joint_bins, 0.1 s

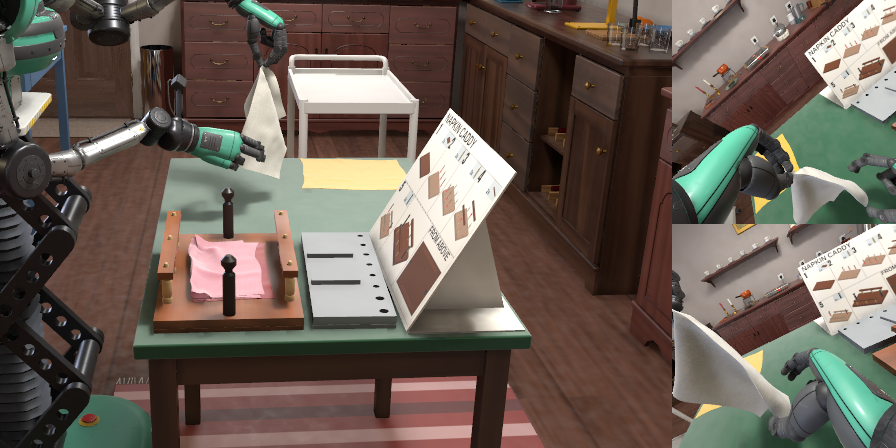R joints 5 -2 -50 93 -43 -40 120, 425 170 889, 42 78 -47, 88 -47 0, 61, tips 10 10 124, 21 86 125, 4 85 126, -10 38 59, -21 37 55. L joints 37 54 -24 116 52 -83 29, 477 242 1062, 0 -4 -100, -99 14 -1, 0, tips 11 -36 125, 21 -47 121, 4 -49 120, -10 -38 58, -21 -37 55. Torso joints 325. Base. Camera 374 -1683 1406, 13 93 -34, 99 -13 3

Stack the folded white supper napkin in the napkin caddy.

132 127 125 122 124 128 134 162 128 128 128 128 128 128 128 128 128 128 128 128 128 128 128 128 128 128 128 128 128 128 0 128 128 128 128 128 128 128 128 128 128 128 128 128 128 128 128 128 128 128
